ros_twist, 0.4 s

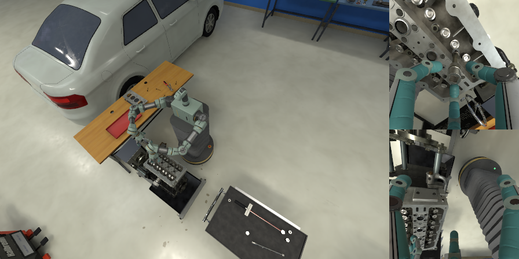R 506 -229 1032, -12 8 -99, -96 25 14, 142, tips 0 -82 146, 71 41 147, -71 41 147. L 603 -1 996, 18 0 -98, 97 -17 17, 45, tips 0 30 146, 26 -16 147, -26 -15 147. Base. Camera 748 730 2515, -36 -34 -87, -57 82 -9

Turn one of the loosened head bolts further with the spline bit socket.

right_twist: {linear: {x: 0.000, y: 0.000, z: 0.000}, angular: {x: 0.00, y: 0.00, z: 0.00}}
right_gripper: {position: 0.142}
right_thumb: {thumb_x: 0.000, thumb_y: 0.000, thumb_z: 0.000}
right_index: {index_x: 0.000, index_y: 0.000, index_z: 0.000}
right_middle: {middle_x: 0.000, middle_y: 0.000, middle_z: 0.000}
left_twist: {linear: {x: 0.000, y: 0.003, z: 0.000}, angular: {x: 0.00, y: 0.00, z: 0.00}}
left_gripper: {position: 0.045}
left_thumb: {thumb_x: 0.000, thumb_y: 0.000, thumb_z: 0.000}
left_index: {index_x: 0.000, index_y: 0.000, index_z: 0.000}
left_middle: {middle_x: 0.000, middle_y: 0.000, middle_z: 0.000}
cmd_vel: {linear: {x: 0.000, y: 0.000}, angular: {z: 0.000}}
